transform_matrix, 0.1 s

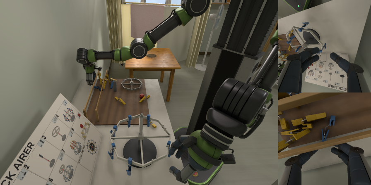R 532 -641 55, 1 4 -100, 72 69 4, 32, tips 0 -25 145, 12 24 147, -12 24 147. L 661 191 258, 9 -42 -90, 81 55 -18, 28, tips 0 23 145, 12 -22 146, -12 -22 147. Base. Camera 899 302 662, -53 -61 -58, -77 64 3
right matrix: -0.693 0.721 0.012 0.532 0.721 0.692 0.044 -0.641 0.023 0.039 -0.999 0.055; gripper: 0.032; thumb: 0.000 -0.025 0.145; index: 0.012 0.024 0.147; middle: -0.012 0.024 0.147
left matrix: -0.576 0.813 0.090 0.661 0.716 0.554 -0.424 0.191 -0.395 -0.180 -0.901 0.258; gripper: 0.028; thumb: 0.000 0.023 0.145; index: 0.012 -0.022 0.146; middle: -0.012 -0.022 0.147
base: 0.000 0.000 0.000

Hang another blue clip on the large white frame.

right matrix: -0.693 0.721 0.019 0.531 0.721 0.692 0.049 -0.640 0.022 0.047 -0.999 0.045; thumb: 0.000 -0.024 0.145; index: 0.012 0.024 0.146
left matrix: -0.576 0.813 0.090 0.660 0.716 0.554 -0.424 0.191 -0.395 -0.180 -0.901 0.258; middle: -0.012 -0.022 0.146
